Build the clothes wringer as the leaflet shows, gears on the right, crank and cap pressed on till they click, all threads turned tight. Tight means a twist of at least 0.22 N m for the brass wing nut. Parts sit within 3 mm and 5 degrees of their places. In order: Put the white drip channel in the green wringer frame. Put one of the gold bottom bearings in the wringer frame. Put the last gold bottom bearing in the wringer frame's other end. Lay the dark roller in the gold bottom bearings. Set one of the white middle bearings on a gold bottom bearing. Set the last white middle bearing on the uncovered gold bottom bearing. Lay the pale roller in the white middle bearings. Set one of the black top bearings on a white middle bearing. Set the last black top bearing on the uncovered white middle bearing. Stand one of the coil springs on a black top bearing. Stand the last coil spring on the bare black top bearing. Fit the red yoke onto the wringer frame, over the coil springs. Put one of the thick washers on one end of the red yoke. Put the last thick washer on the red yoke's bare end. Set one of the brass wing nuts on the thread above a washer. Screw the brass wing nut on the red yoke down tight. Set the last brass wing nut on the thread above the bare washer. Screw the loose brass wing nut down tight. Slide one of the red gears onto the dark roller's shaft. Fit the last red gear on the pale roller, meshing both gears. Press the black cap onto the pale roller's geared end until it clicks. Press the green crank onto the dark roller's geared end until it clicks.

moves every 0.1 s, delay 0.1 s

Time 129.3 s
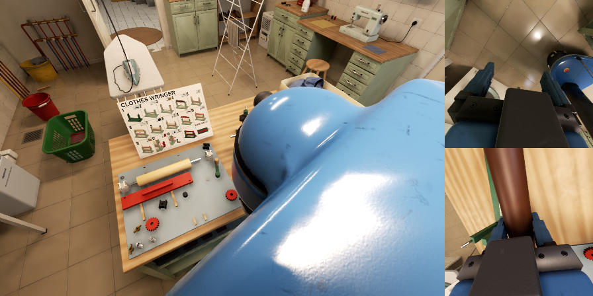C551 R551652403521592533522528407050e527646320 L344698135500600500557500582094e415640171 E445551

R554497504492503500500
R554497503492503501500
R554497503491503501500
R554497503491503502500
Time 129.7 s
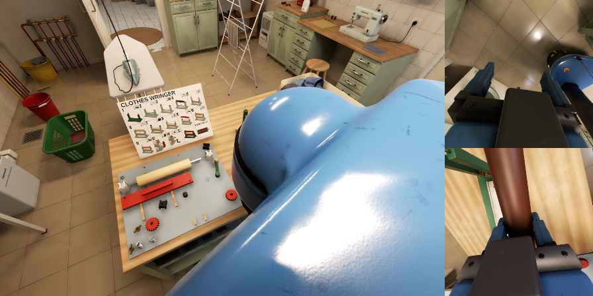C551 R575652404521596520518516403050e538639330 L344698135500600500557500582094e415640171 E445551

R553496504491503502500
R546496503492503502500
R535496502494502502500
R519496501497501502500
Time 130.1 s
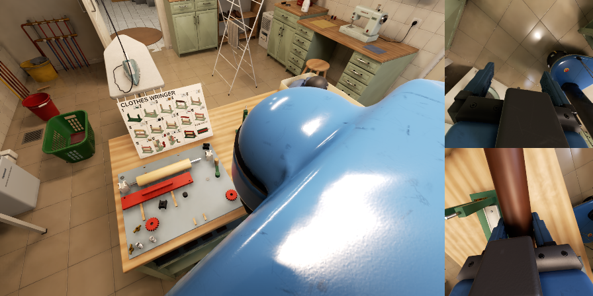C551 R597653406518598505513503401050e551627339 L344698135500600500557500582094e415640171 E445551

hold
hold
R498496500500500499500
hold
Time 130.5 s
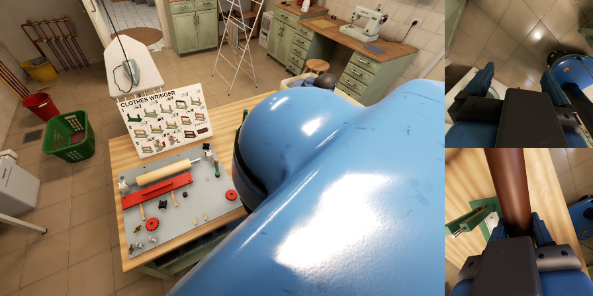C551 R602652406516599502512500401050e554623341 L344698135500600500557500582094e415640171 E445551

R499496501
R490489508503500499500
R478479517506500498500
R470473523507500497500
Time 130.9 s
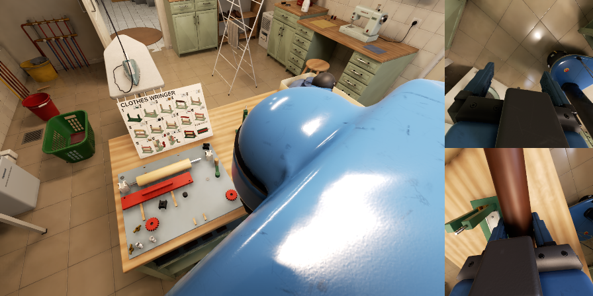C551 R600651408517598504512502401050e553623342 L344698135500600500557500582094e415640171 E445551

R467470525508499497500
R466470526508499497500
R466473526507500498500
R465480527
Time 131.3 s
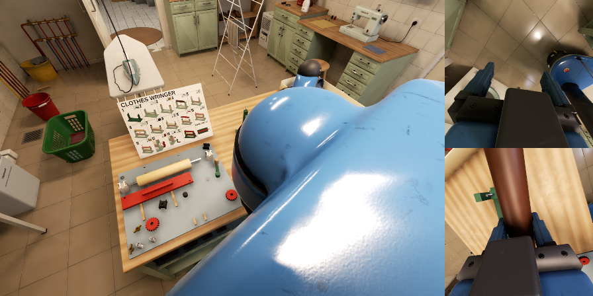C551 R587639419522596515513513402050e547622346 L344698135500600500557500582094e415640171 E445551

R464488527500499500500
R468501523495499501500
R473512517491499503500
R481516510490499504500
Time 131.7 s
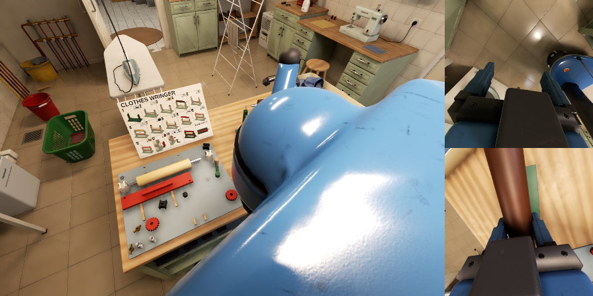C551 R571635431522596515513512402050e539616354 L344698135500600500557500582094e415640171 E445551

R489514506491499503500
R496506502495500502500
hold
hold
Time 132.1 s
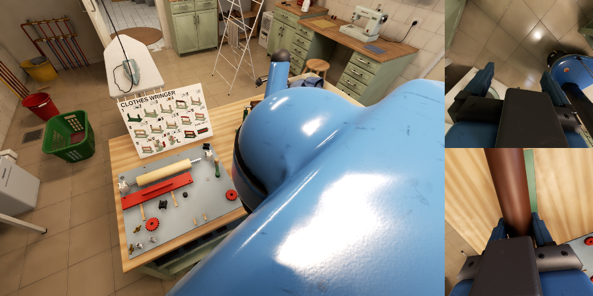C551 R565642435517598502513500401050e538609359 L344698134500600500557500582094e415640171 E445551

hold
hold
hold
R500512499
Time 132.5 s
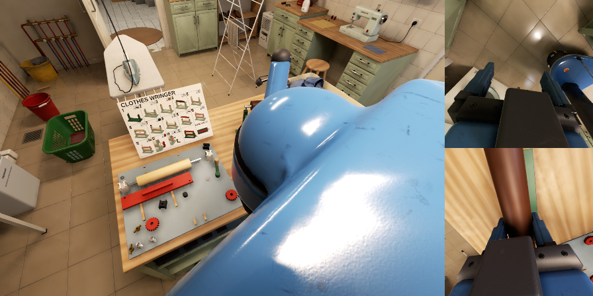C551 R566642435517599502513500401050e538609359 L344698135500600500557500582094e415640171 E445551

R500526499
R500532499
R499531499
R499532498
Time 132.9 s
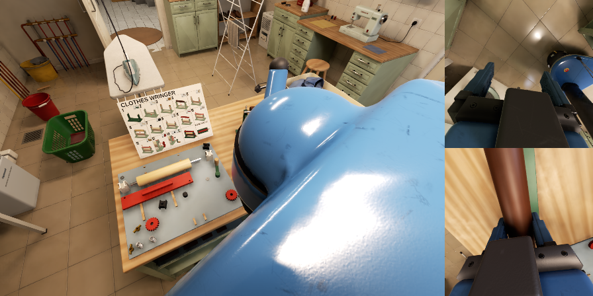C551 R566652435517599502513500401050e537612357 L344698135500600500557500582094e415640171 E445551

R499531499
R500531499
R500529499
R500522499
